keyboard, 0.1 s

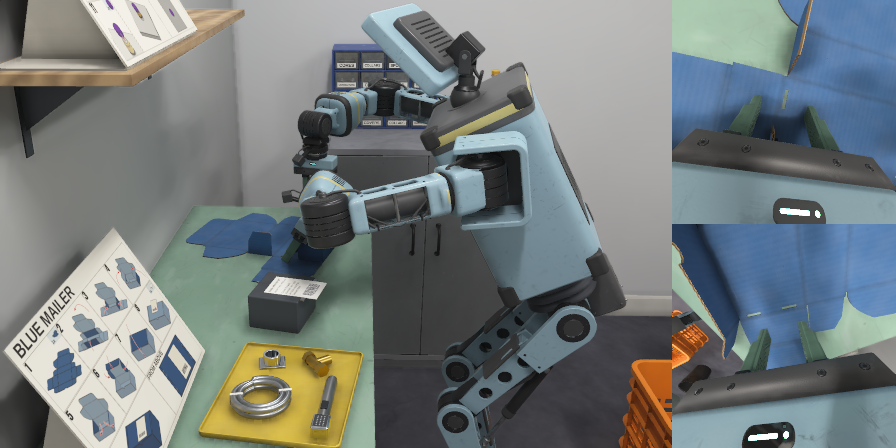R -58 662 1840, 0 100 1, -96 -1 29, 40. L -116 733 1638, -50 85 15, 28 0 96, 60. Base. Camera 751, 0 37 93, 100 0 0

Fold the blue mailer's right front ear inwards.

R> d25 r7
